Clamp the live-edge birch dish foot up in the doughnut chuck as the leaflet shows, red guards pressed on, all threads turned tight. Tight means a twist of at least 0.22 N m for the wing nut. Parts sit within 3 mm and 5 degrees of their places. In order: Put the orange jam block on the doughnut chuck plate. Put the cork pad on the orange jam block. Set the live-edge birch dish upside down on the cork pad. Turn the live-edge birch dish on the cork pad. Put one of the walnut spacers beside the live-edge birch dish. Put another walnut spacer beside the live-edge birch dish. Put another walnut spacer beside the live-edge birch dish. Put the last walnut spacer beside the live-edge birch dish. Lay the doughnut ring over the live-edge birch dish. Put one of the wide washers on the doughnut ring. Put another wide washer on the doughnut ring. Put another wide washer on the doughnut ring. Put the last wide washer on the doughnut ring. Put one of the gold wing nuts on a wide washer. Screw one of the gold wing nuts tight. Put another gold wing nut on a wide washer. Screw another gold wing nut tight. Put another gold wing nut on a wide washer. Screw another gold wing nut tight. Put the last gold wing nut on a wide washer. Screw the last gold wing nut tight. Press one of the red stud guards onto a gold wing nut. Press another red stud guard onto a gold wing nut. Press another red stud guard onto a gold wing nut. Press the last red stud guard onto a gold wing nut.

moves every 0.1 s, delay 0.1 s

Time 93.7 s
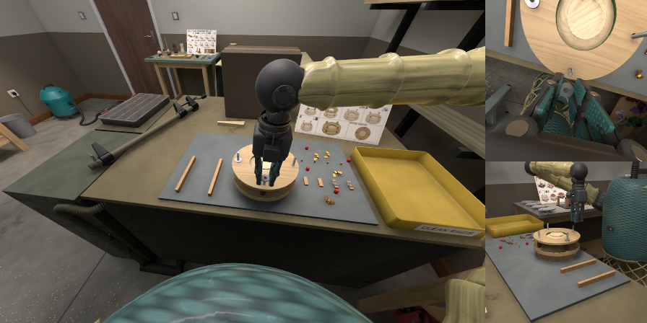C543 R516584325500600500599500487021e636524315

R501508506
R499505500
R499503499
R500503500
R500503500
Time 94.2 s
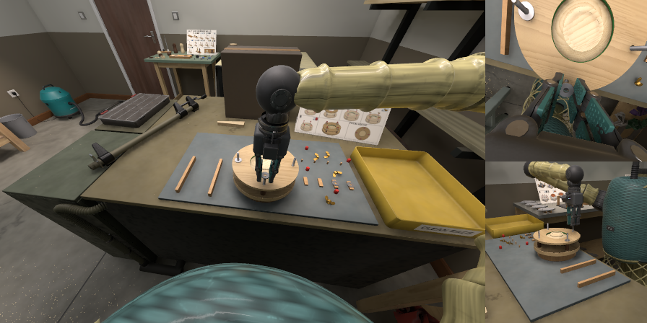C543 R517588330500600500599500487021e636527316

R499503500
R499503500
hold
hold
hold
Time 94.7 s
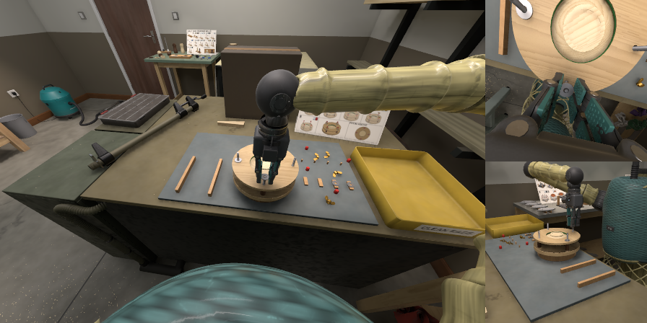C543 R516589330500600500599500487021e636527316

R500507500
R500514500
R500517500e500510505
R499515500
R499510500
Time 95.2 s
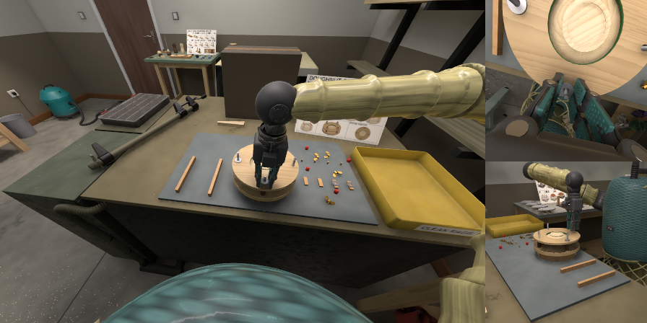C543 R517595330500600500599500487021e636530317

hold
hold
hold
R500499500500500500512
hold
hold
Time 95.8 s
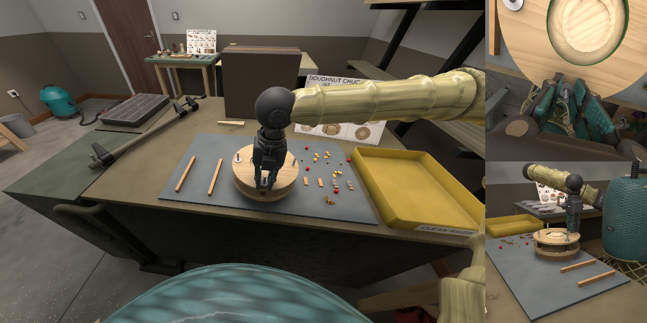C543 R516597330500600500599500487021e636531318

hold
hold
hold
R501478500
R506458501500500500503e505484486
R522457505e519492477
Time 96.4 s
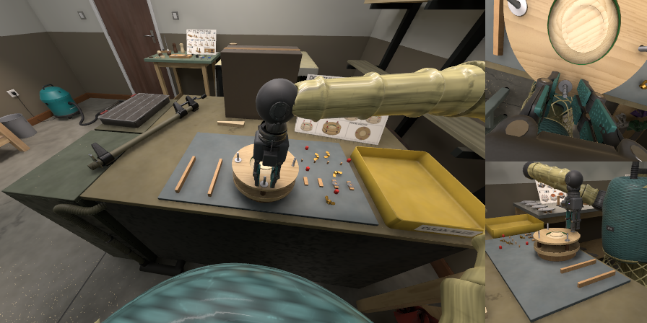C543 R517590330500600500599500487033e636529317

R541469511500500500503e532503468
R555483515e540514463
R559495515e541522462
R558504515e537524463
R558510516500501499504e535526463
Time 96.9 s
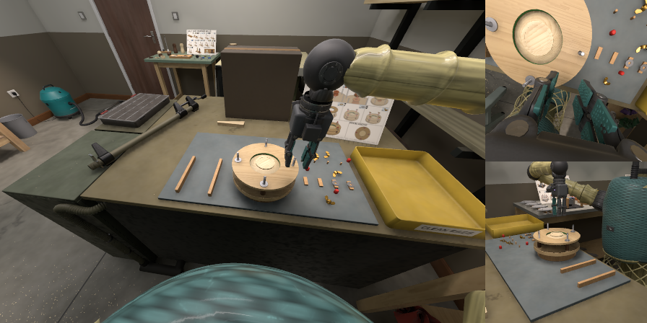C543 R542579336499600500599501487037e653532300

R559515515e531528464
R558520515
R555525515
R552530514
R548536513e518529472
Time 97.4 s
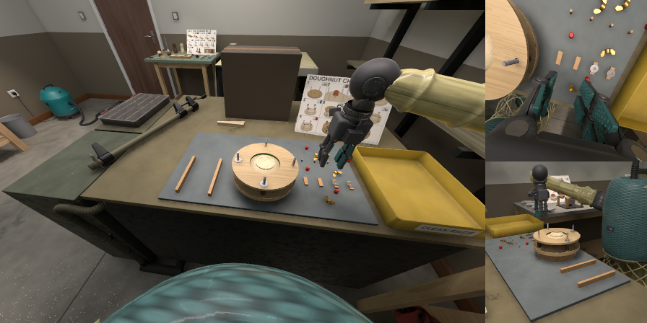C543 R572589345499600500599501487041e670546280

R543541511
R532546509
R520545505
R509529502
hold
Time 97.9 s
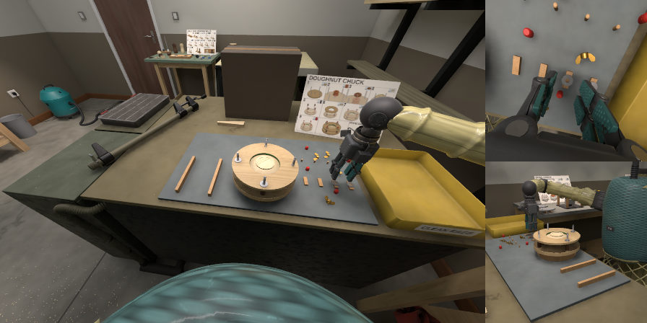C543 R590611349499600500599501487041e678559268

R500501500
R499500500500500499500
R499502500500500499494
R499511500
R498520500e501509501
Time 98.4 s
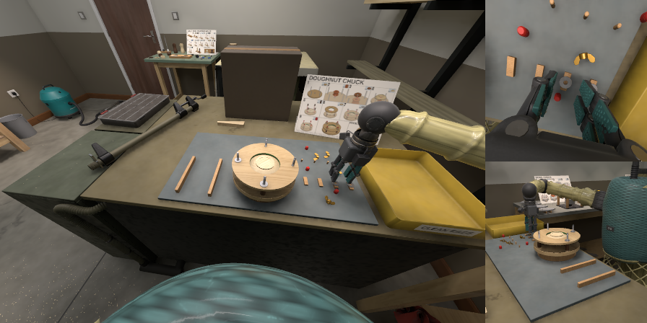C543 R590613349500600500599500487038e678560267

R499521500e501510501
R500516500
R499508500
R499502500500500500482
hold
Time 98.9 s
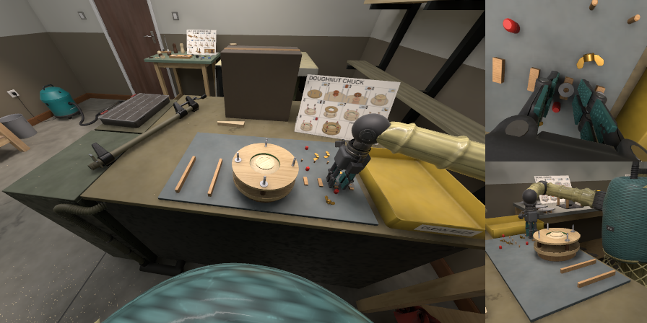C543 R590621349500600500599500487031e678563268

hold
hold
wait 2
R495475501
R488452503
R476446507e488477523
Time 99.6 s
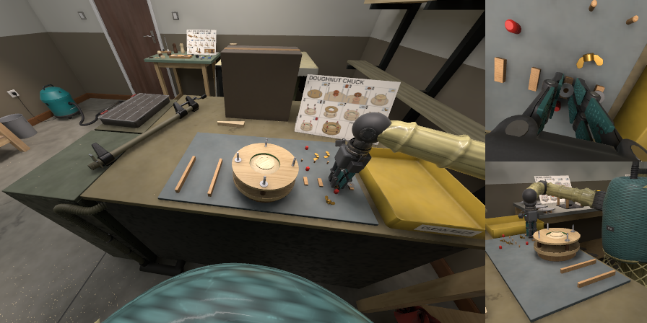C543 R589618349500600500599500487020e677562268

R465452511e483477534
R457459515e477474542
R452464516e473473544
R449469517e470476545
R447474517
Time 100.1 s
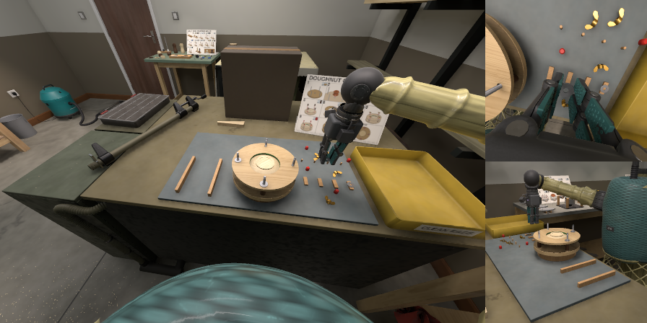C543 R571593356501600500599499487020e667548286

R446479518
R444482518e461479542
R443487519e459484542
R445492519e459487539
R454500515e466493531
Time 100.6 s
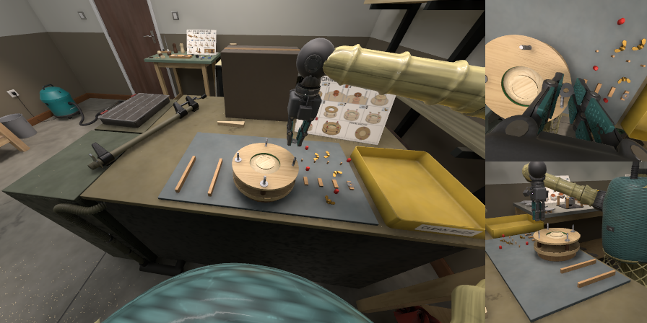C543 R541581366501600500599499486020e646536310

R465508511
R477510508
R485507505
R491504503
R495502502
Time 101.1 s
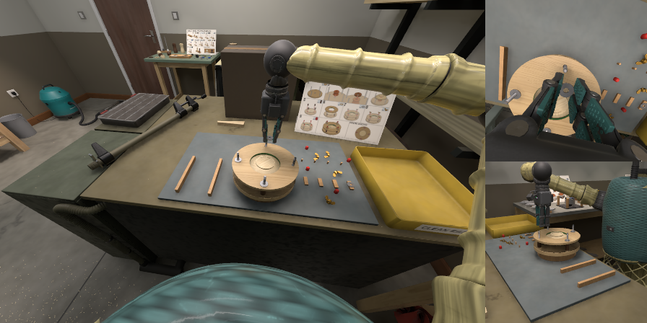C543 R523584371501600500599499487020e632533322

R498501501
hold
hold
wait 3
R500500499
hold
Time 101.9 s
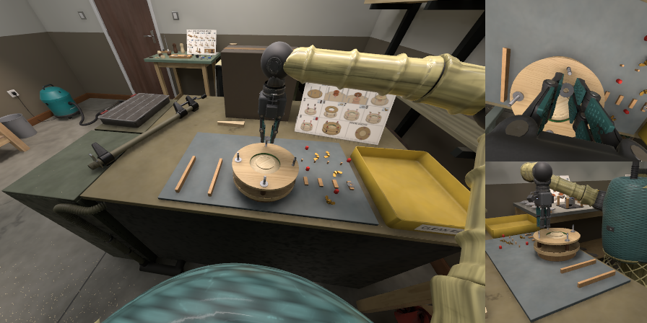C543 R522584372500600500599500487020e631533323

hold
hold
R501502512e499506504
R502505522
R501508517
R500508505
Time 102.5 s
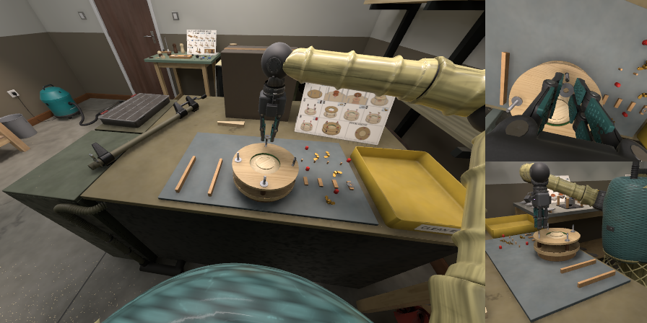C543 R523586377500600500599500487020e631535324

R500505499
R500503500
R499503500
R499503500
R500503499
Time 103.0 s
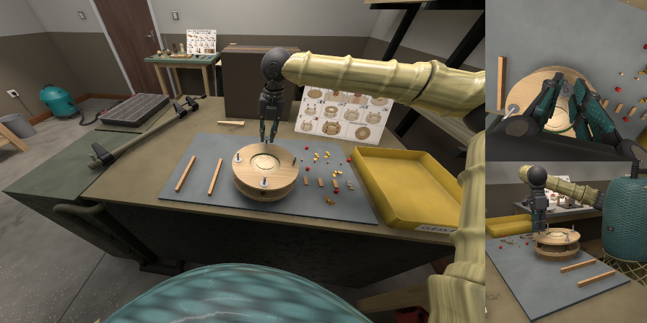C543 R523589378500600500599500486020e630536325

R500503500
hold
hold
hold
R500507500
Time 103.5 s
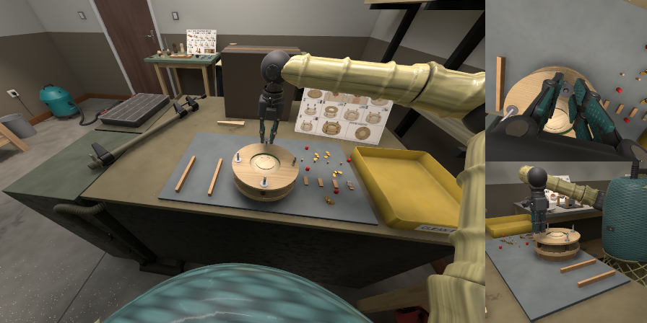C543 R523590378500600500599500487020e630536325

R499514500e502509502
R499517500e502511503
R500515500
R500509499
hold
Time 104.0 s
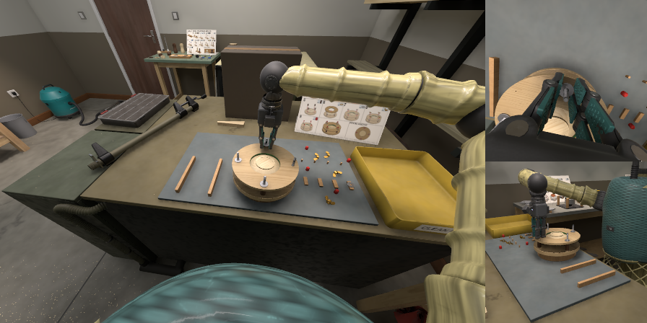C543 R523597378500600500599500487020e631540326

hold
R500499500
R500499500500500500512
hold
hold
hold
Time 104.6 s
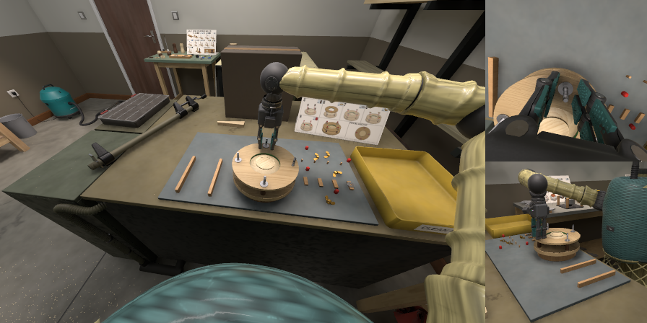C543 R523597378500600500599500487033e631540326

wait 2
R500482500500502500500
R503465499500506500500e500484494
R510466495500518500500e507484488
R518479492500530500503e513486483
R527488490499536500500e520488477
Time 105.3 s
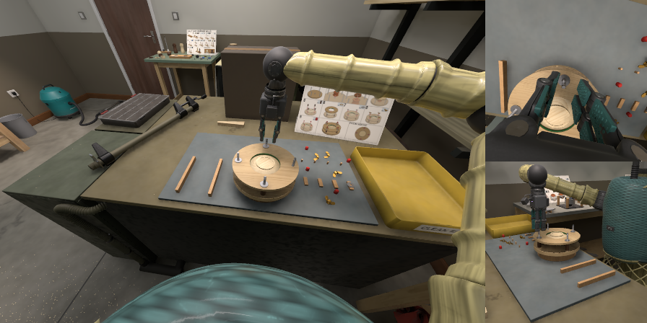C543 R525586377500600500596500474033e632535323

R532491488500537501500e524491473
R536495486500537500500e528494470
R539498485499537500500e528497469
R540500485499537500500e529499467
R540502485499537500503e528500466
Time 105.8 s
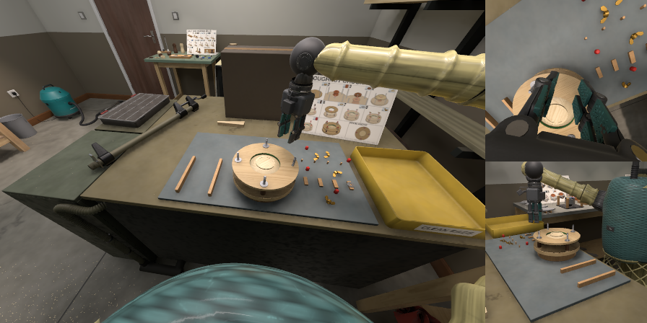C543 R543582370500600500557500418036e646530308

R541504484500537500500e527502465
R541506484500537500500e527507465
R541507484499537500500e525508465
R542509484499537500500e524509464
R541510485499537500500e523510464
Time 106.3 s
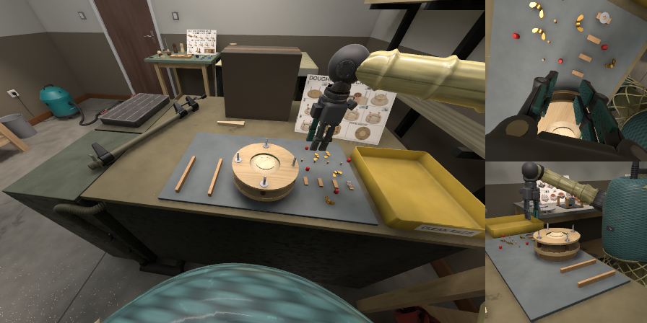C543 R565585362499600500490500401039e661533289

R540512485499537500503e521513466
R538514485499537499500e519514467
R537516486500537499500e518516467
R536519486500537500500e517518467
R534521487499536500500e515519470
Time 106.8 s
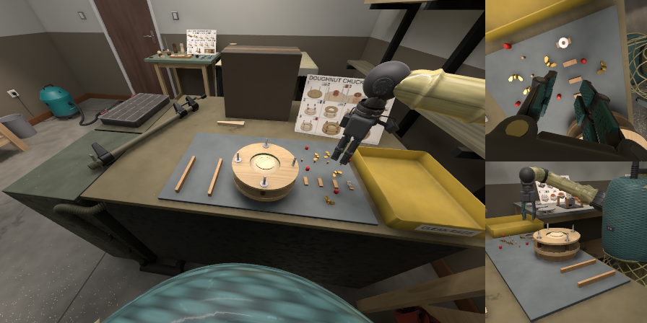C543 R587592354500600500428500431042e673541269

R530526488499537500500e512519474
R525529490500537499500e510519478
R518532493500537499500
R512532496500534500500
R506520498500521500500
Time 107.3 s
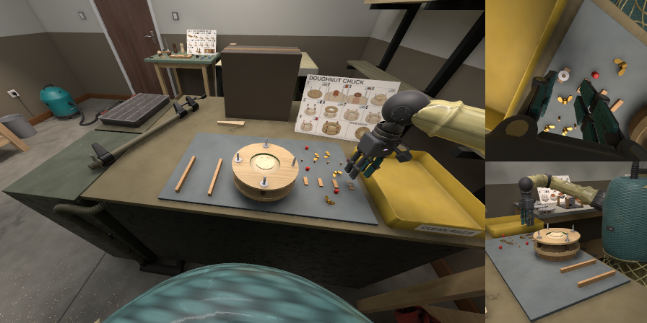C543 R602607348500600500400500494042e679551256

R501506499500507500500
hold
hold
hold
hold
R499511500500500500493
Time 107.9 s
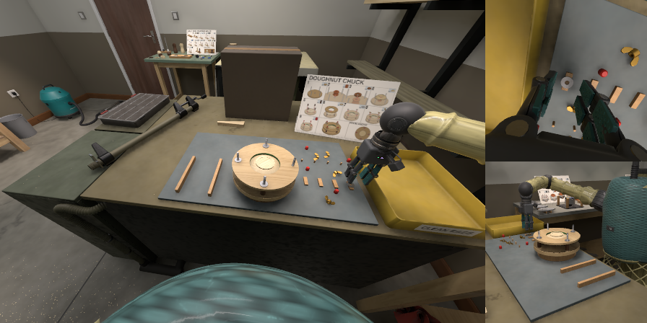C543 R604612347500600500401500513042e680553254

R498521500
R499521500
R499515501
R499508500
R499502500500500500482
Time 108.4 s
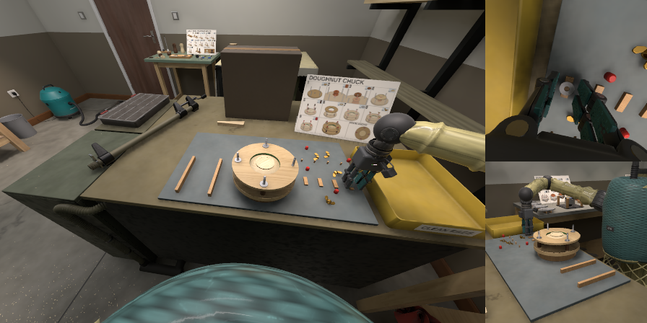C543 R604621348500600500401500513035e680554255

hold
hold
hold
hold
hold
R496478500
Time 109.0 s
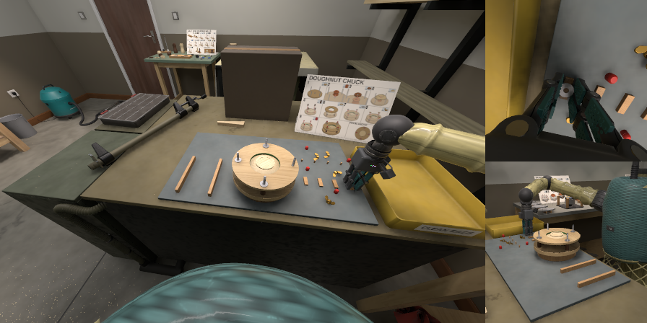C543 R604621348500600500401500513020e680554255

R491457501e497489504
R482450502
R474454504
R466459506
R460463506
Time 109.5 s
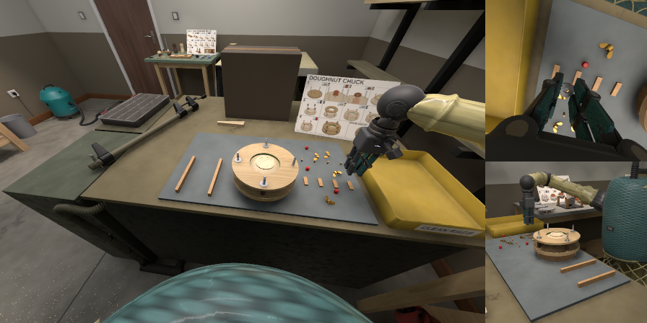C543 R595600349500600500401500513020e677547259

R455467507e481471531
R453472507e478473533
R451477508e476473534
R450480508e474473534
R448485508e471474534
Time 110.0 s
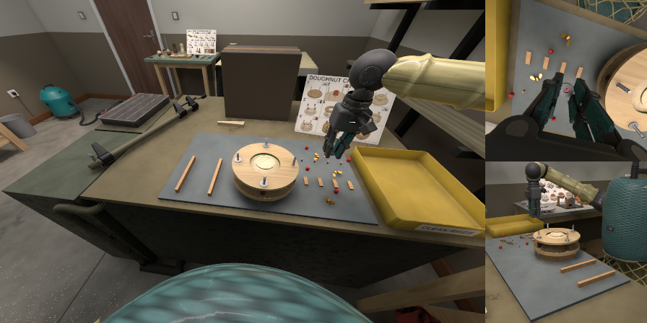C543 R570584353500600500401500513020e666530277

R449491508e470478534
R458499507e475485528
R469507505e482492522
R479509503e488497515
R486507502e492499510
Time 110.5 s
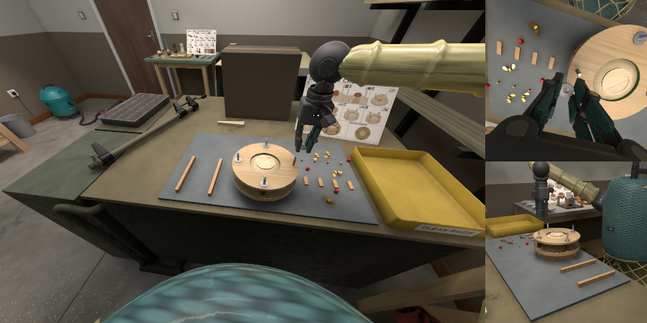C543 R548583356501600500401501513020e651520293

R491504501
R495502500
R498501500
hold
hold
R498503488
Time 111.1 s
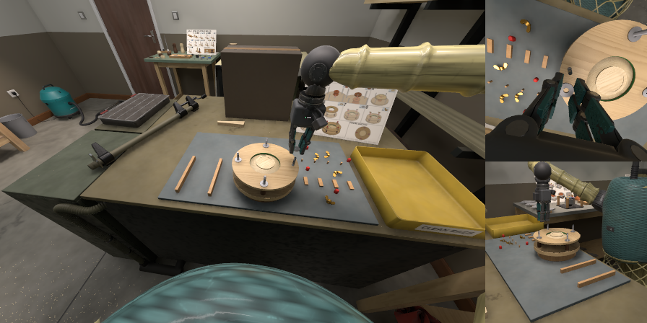C543 R545584357500600500401500513020e649519296

R496505478
R497506483
R499507495e503505501
R500507501
R500505500
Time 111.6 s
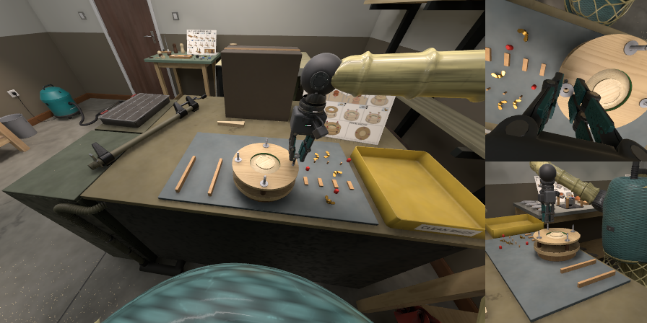C543 R544587351500600500401500513020e650519295

R499502499
R499502500
R500503501
R500503500
hold
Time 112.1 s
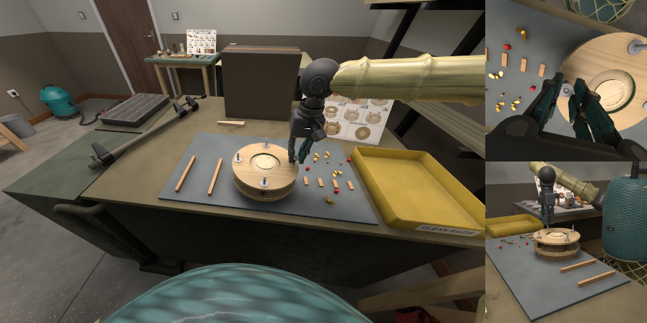C543 R544589351500600500401500513020e650520295

hold
hold
R499507500
R499514500
R500517500
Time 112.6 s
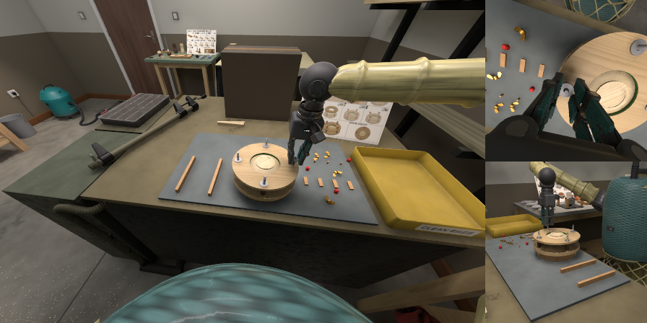C543 R544592351500600500401500513020e650520296

R500515500e502508504
R500509500
hold
hold
R499500500500500500512
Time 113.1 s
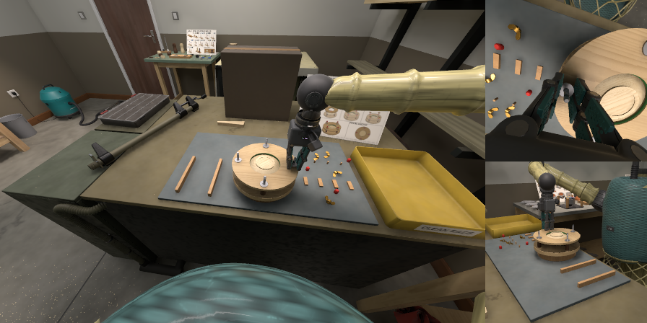C543 R544597351500600500401500513020e650523297

hold
R500500500
hold
hold
hold
R500481499500496500500
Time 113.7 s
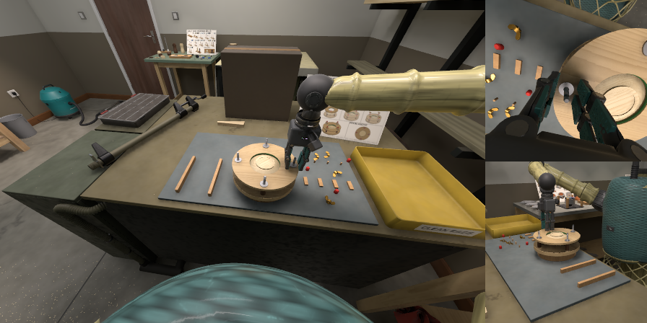C543 R544597351500600500401500513033e651523297

R502463498500491500504e500490491
R506466495500479500500e507498489
R512481493500466500505e512509490
R519493491500461499500e518516487
R523499488500460499504e520520484
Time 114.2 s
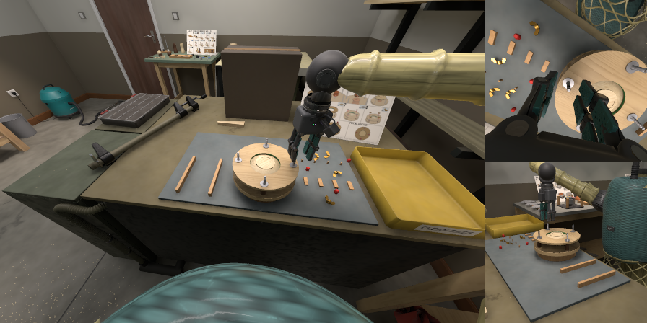C543 R547585349500600500402500482041e654522293

R525504486500460500500e522523481
R526508486500460500503e522524480
R526512486500460499500e521524480
R525514486500460499503e519525480
R524516487500460499500e518524479
